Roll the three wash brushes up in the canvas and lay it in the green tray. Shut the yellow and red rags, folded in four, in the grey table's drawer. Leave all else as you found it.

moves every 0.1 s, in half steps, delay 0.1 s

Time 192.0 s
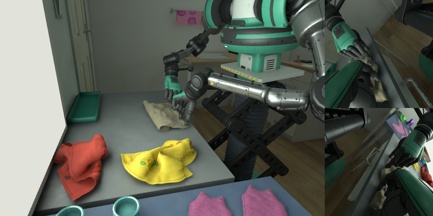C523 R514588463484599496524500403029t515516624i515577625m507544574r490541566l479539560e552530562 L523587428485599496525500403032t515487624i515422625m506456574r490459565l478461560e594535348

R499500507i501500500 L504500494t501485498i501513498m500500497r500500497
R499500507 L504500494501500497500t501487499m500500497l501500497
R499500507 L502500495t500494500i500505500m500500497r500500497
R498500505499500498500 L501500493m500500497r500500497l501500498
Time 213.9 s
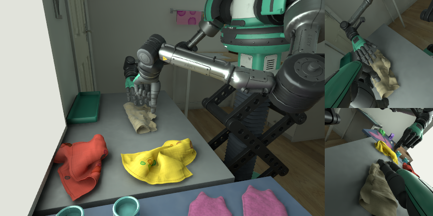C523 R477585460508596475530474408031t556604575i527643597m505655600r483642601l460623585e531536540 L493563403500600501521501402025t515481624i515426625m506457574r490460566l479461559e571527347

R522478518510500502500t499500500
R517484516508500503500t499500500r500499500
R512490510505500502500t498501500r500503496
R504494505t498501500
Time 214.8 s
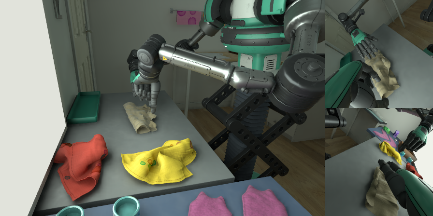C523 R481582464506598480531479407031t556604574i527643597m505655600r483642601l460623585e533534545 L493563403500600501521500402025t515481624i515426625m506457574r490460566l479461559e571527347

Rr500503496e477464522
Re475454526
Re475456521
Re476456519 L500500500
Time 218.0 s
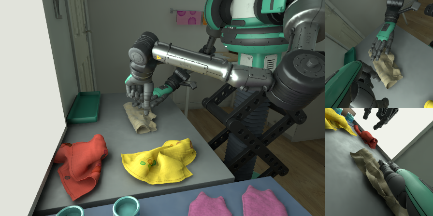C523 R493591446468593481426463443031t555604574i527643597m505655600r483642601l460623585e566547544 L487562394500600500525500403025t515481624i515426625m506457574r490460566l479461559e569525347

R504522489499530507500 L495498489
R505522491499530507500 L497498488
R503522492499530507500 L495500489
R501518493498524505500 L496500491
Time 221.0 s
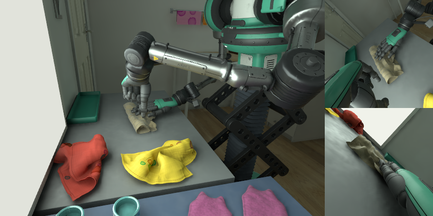C523 R493601443458590491415458469031t555604574i527643597m505655600r482646594l460623585e584554524 L486562391500600500525500403025t515481624i515426625m506457574r490460566l479461559e568524347

hold
R501500502
R501502502
hold
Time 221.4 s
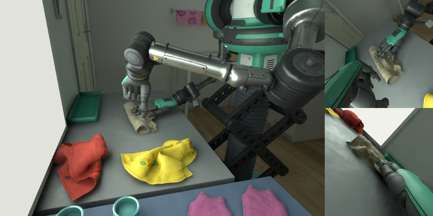C523 R494601443458590491415458469031t555604574i527643597m505655600r482645597l460623585e584554525 L486562391500600500525500403025t515481624i515426625m506457574r490460566l479461559e568524347

R500502500
R497504499
hold
R493504499
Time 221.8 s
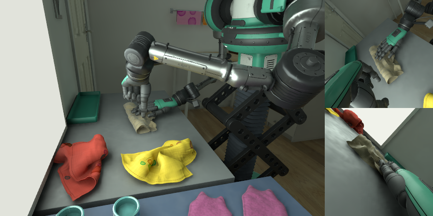C523 R493602443458590490415457469031t555604574i527644595m505655600r482645598l460623585e584554524 L486562391500600500525500403025t515481624i515426625m506457574r490460566l479461559e568524347

R489504496
R488502495i499498502
R488500495i499498503
R488502495
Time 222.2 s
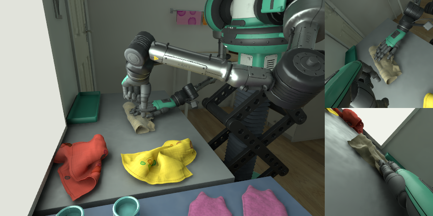C523 R491602443458590490415457469031t555604574i527644596m505655600r482645597l460623585e582554523 L486562391500600500525500403025t515481624i515426625m506457574r490460566l479461559e568524347

R488502497i500498503
R488502497
R487502495
R488504495
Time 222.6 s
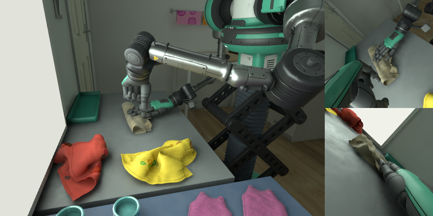C523 R489602442458590490415457469032t555604574i526645596m505656600r482645597l460623585e580555522 L486562391500600500525500403025t515481624i515426625m506457574r490460566l479461559e568524347

R488504495i500497504
R489502496i500496504
R487502495
R487502495
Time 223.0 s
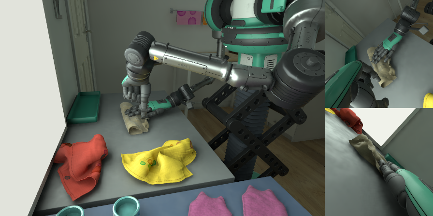C523 R486602441458590490415457469031t555604574i526644596m505656600r482645597l460623585e578555520 L486562391500600500525500403025t515481624i515426625m506457574r490460566l479461559e568524347

R487504495
R488504497i501496504
R488502497
R487502495
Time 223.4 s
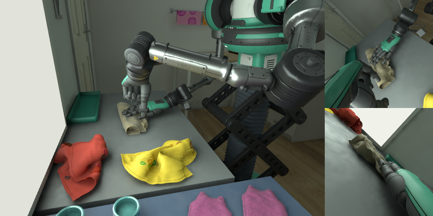C523 R484602440457590490415457469031t555604574i527644596m505656600r482645597l460623585e576556519 L486562391500600500525500403025t515481624i515426625m506457574r490460566l479461559e568524347

R487504495
R487504495
R488504497
R488504497i500497504
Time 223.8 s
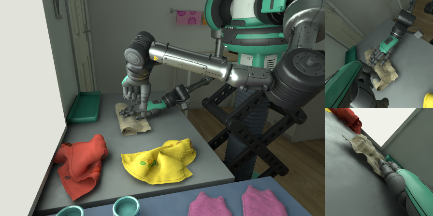C523 R481602439457590490415457469031t555604574i527643597m505656600r482645597l460623585e574556518 L486562391500600500525500403025t515481624i515426625m506457574r490460566l479461559e568524347

R489504496m500499501
R492502497i500497504
Rm500498501
R498504501m500496503
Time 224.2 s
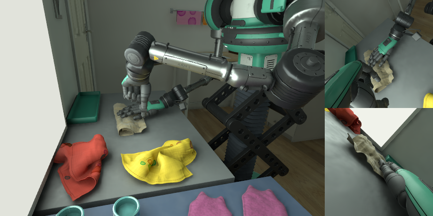C523 R479602438457590490415456469031t555604574i527643597m505655600r482645597l460623585e573556517 L486562391500600500525500403025t515481624i515426625m506457574r490460566l479461559e568524347

R498504501
hold
Rm499497503
Rm499496504
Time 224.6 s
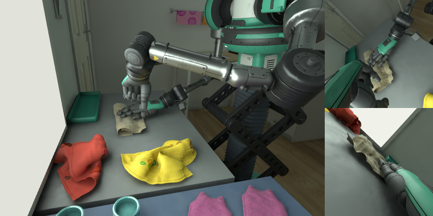C523 R479602438457590490416456469030t555604574i527643597m504654600r482645597l460623585e573556517 L486562391500600500525500403025t515481624i515426625m506457574r490460566l479461559e568524347

hold
R499496503i500498502m500496505e488500508 L496500497
R498486501m500496505e480498514 L495500494
R497474499m500496505e474496519 L490500489
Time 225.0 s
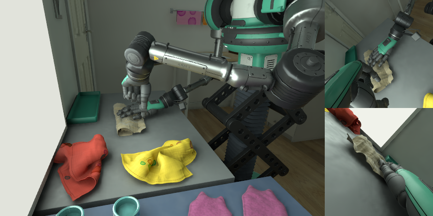C523 R479601438457590490415457469028t555604574i527642599m504652603r482645597l460623585e571556518 L486562391500600500525500403025t515481624i515426625m506457574r490460566l479461559e568524347

R495460498502500495500i500501499m500499502e476498514 L489500487
R491452500504502489500i500502498m500503498e473498504 L488502486
R488450497505502482500i500502497m500504496 L488502488
R483450497505504478500 L488500488
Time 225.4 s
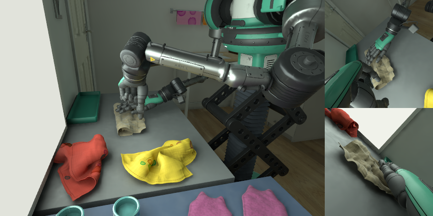C523 R478593438462592492413462469028t555604574i527642598m504652604r482645597l460623585e566556520 L483562388500600500525500403025t515481624i515426625m506457574r490460566l479461559e566524348

R482452495504504476500i500501499 L488502490
R482450495504502476500e441494484 L488502488
R480450496506502477500e429488488 L487502491
R479450497506504477500e432486480 L487502491
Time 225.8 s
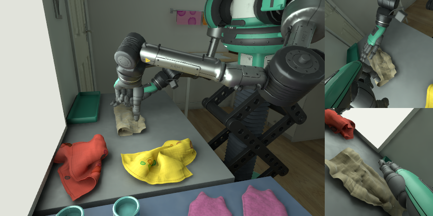C523 R474583437478598496407478470030t555604574i527644597m504653602r482645597l460623585e554554516 L481563386500600500525500403025t515481624i515426625m506457574r490460566l479461559e564523349

R480452496504504476500e435482476 L487502491
R480454496504504476500e433478482 L489502492
R481458498506502479500e435474485 L489502492
R487470500504502485500e451478491 L493500495
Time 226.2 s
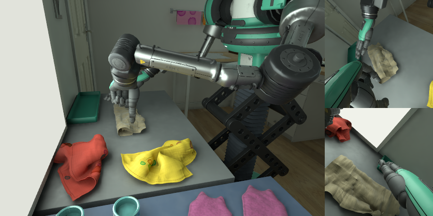C523 R471573437495600499404495472030t555604574i527644597m504653602r482645597l460623585e541550512 L478563384500600500525500403025t515481624i515426625m506457574r490460566l479461559e562523350

R493482499502502490500e468486498 L496500495
R497490499
hold
hold
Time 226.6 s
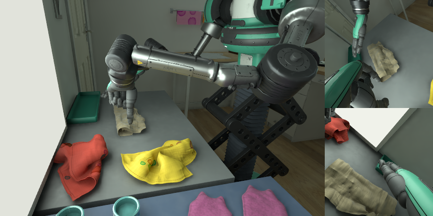C523 R470570437502600501404502473030t555604574i527644597m504653602r482645597l460623585e536548512 L477563383500600500525500403025t515481624i515426625m506457574r490460566l479461559e561523350

hold
Rt501500500i500499501
Rt514488507i499493507m501496504r500497504
Rt523462524i498484516m501484513r501470520l501489510
Rt509432541i498475521m502470520r505420515l507452519
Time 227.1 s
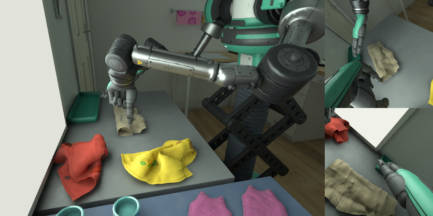C523 R470570437501600501404502472035t568593581i526637604m505648607r482638605l460621587e536548512 L477563383500600500525500403025t515481624i515426625m506457574r490460566l479461559e561523350

Rt472411544i498474518m502465518r507402476l516422496
Rt441417528i499479512m501469511r506429448l516431467
Ri499487506m500481504r503473453l518466457
Rt470473498l508494476
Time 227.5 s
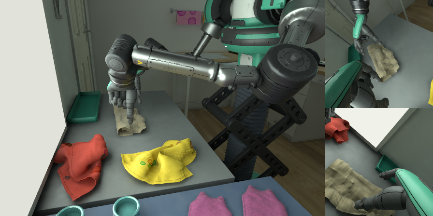C523 R470570437501600501404502472096t522493625i524606624m506608625r490540568l478539565e536548512 L477563383500600500525500403025t515481624i515426625m506457574r490460566l479461559e561523350

Rt489491497l500500493
Rt495504500i500496501m500496500l501500497
R503502501501500497500t497512501i500491501m500490500
R506504499t499516501i500488500m500488500l501500498
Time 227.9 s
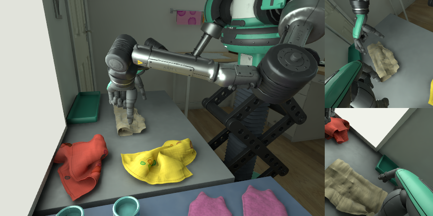C523 R470570437502600501404502472092t515494624i524600626m506603625r490540567l479539561e536548512 L477563383500600500525500403025t515481624i515426625m506457574r490460566l479461559e561523350

R510504497502500495500t500513500i500492499m500488500
R514506497501500493500t500511500i500492499m500488500
R517508498503500492500i500489500m500488500e497498499
R519510497503500492500t500507500i500498500m500499500e491494504
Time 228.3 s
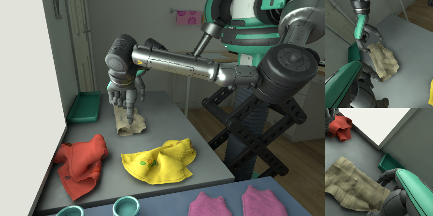C523 R473572436507600503404508472060t515510624i523585625m506585625r490540566l479539560e537548511 L477563383500600500525500403025t515481624i515426625m506457574r490460566l479461559e561523350

R516508497503500492500t500510500i500498501m501500500r500500498l500500498e489492505
R516508497503500492500t500502500i500497500m500497500r500500499l500500499e490494503
R517508498503500492500t500501500i500496500m500496500
R519510497502500490500t500496500i500502500m500499500r500500501l500500501
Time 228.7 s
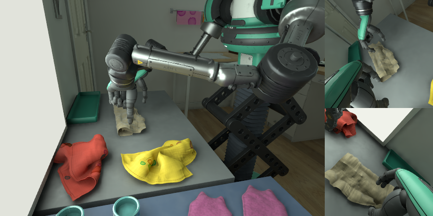C523 R476574436512599504405513473054t515515624i523583626m506584625r490540565l478539559e535547512 L477563383500600500525500403025t515481624i515426625m506457574r490460566l479461559e561523350

R518508496502500490500i500498500m500497500
R518508496502500490500t500498500
R516508497503500492500m500497500e497498499
R517510498503500492500e491496504
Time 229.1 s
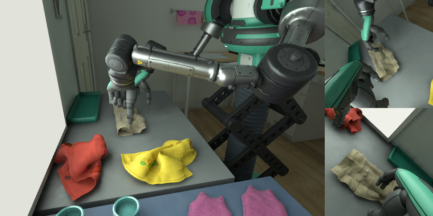C523 R480576435519598506406520473054t515512624i523581626m506581625r490540566l478539560e535547510 L477563383500600500525500403025t515481624i515426625m506457574r490460566l479461559e561522350

R513512498503500492500e489494505
R511514499501500493500e491496504
R506514499
R504518500
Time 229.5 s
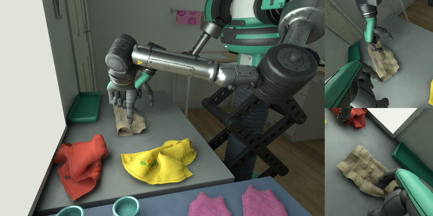C523 R483578434523597507407524473054t515512624i523581626m506581625r490540566l478539560e534547511 L477563383500600500525500403025t515481624i515426625m506457574r490460566l479461559e561523350

R503518501
R503520501
R500520500
R500518500
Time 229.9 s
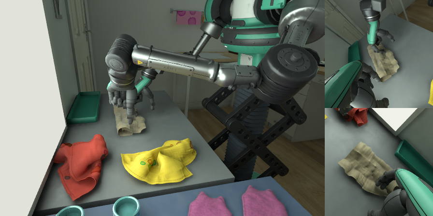C523 R483583434523597507407524473054t515512624i523581626m506581625r490540566l478539560e535547512 L477563383500600500525500403025t515481624i515426625m506457574r490460566l479461559e561523350

R500512500
R500508500
hold
hold
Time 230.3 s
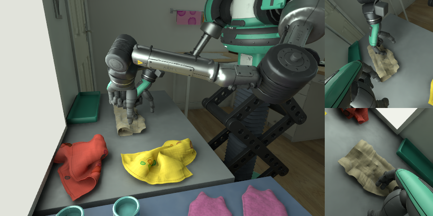C523 R483585434523597507407524473054t515512624i523581626m506581625r490540566l478539560e535548512 L477563383500600500525500403025t515481624i515426625m506457574r490460566l479461559e561523350

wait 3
R500500500
R501502502
hold
R503502501
R502502499
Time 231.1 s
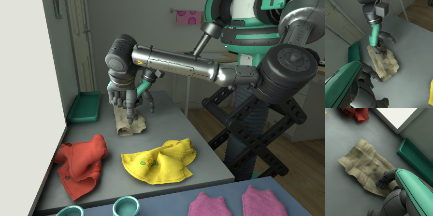C523 R483585434523597507407524473054t515512624i523581626m506581625r490540566l478539560e536548512 L477563383500600500525500403025t515481624i515426625m506457574r490460566l479461559e561523350

hold
R500502500
hold
hold
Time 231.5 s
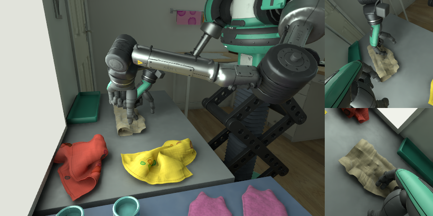C523 R483586434523597507407524473054t515512624i523581626m506581625r490540566l478539560e536548512 L477563383500600500525500403025t515481624i515426625m506457574r490460566l479461559e561523350

hold
R503500501
R505500502
R508502503
R513502505
R518502505i501501500
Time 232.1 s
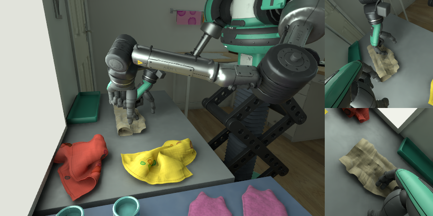C523 R484586435523597506407524473054t515512624i523581626m506581625r490540566l478539560e537548513 L477563383500600500525500403025t515481624i515426625m506457574r490460566l479461559e561523350

R518502505
R518500505
R518500505
R518498505
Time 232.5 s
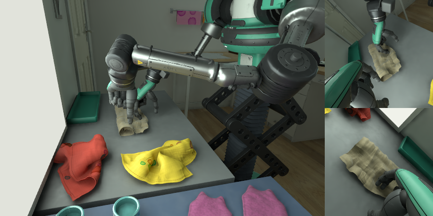C523 R488586436523597506407524473054t515512624i524582626m506581625r490540566l478539560e539549515 L477563383500600500525500403025t515481624i515426625m506457574r490460566l479461559e561523350

R517498507i500500499
R516498506
R518500505i499500500
R518500505
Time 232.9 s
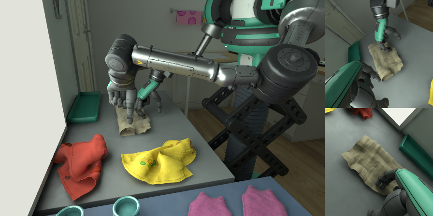C523 R492585437523597507407524473054t515512624i524582625m506581625r490540566l478539560e541550516 L477563383500600500525500403025t515481624i515426625m506457574r490460566l479461559e561523350

R518502505
R518502505i500499500
R518502505
R513502505
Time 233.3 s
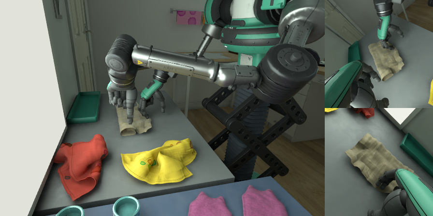C523 R495586438523597506407524473054t515512624i523582625m506581625r490540566l478539560e543550518 L477563383500600500525500403025t515481624i515426625m506457574r490460566l479461559e561523350

R511502504
hold
hold
hold
